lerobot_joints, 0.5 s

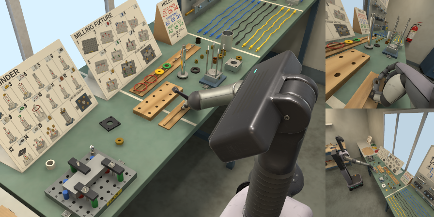R joints 114 63 25 72 -128 -38 146, 554 -554 854, 55 -1 -83, -2 -100 0, 8, tips 15 24 91, 15 52 92, 5 37 55, -9 35 49. Torso joints 753. Base. Camera -36 446 1819, 44 -62 -65, -82 -57 -1
{"j1.pos": 113.6, "j2.pos": 62.5, "j3.pos": 24.9, "j4.pos": 72.1, "j5.pos": -128.2, "j6.pos": -37.6, "j7.pos": 146.3, "grip.pos": 10, "thumb_x.pos": 14.9, "thumb_y.pos": 23.6, "thumb_z.pos": 90.9, "index_x.pos": 15.0, "index_y.pos": 52.1, "index_z.pos": 91.9, "middle_x.pos": 5.4, "middle_y.pos": 37.0, "middle_z.pos": 54.9, "ring_x.pos": -8.5, "ring_y.pos": 34.9, "ring_z.pos": 48.7, "t1.pos": 752.6, "forward.pos": 0.0, "left.pos": 0.0, "turn_left.pos": 0.0}

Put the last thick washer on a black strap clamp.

{"j1.pos": 108.6, "j2.pos": 45.1, "j3.pos": 27.9, "j4.pos": 51.7, "j5.pos": -87.4, "j6.pos": -59.0, "j7.pos": 94.9, "grip.pos": 0, "thumb_x.pos": 14.6, "thumb_y.pos": 26.7, "thumb_z.pos": 89.3, "index_x.pos": 15.9, "index_y.pos": 47.6, "index_z.pos": 90.0, "middle_x.pos": 5.4, "middle_y.pos": 37.0, "middle_z.pos": 55.5, "ring_x.pos": -8.5, "ring_y.pos": 34.5, "ring_z.pos": 49.2, "t1.pos": 752.7, "forward.pos": -0.1, "left.pos": 0.1, "turn_left.pos": 0.0}
